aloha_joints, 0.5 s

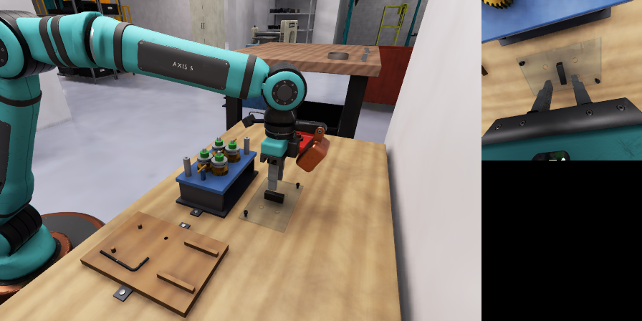R joints -14 23 79 0 78 20, 863 201 68, 0 0 -100, 9 100 0, 37. Camera 952 -309 412, -29 82 -49, 94 33 0
[-0.246, 0.409, 1.374, -0.002, 1.354, 0.341, 0.34]

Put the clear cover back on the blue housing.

[-0.246, 0.413, 1.401, -0.002, 1.322, 0.341, 0.34]
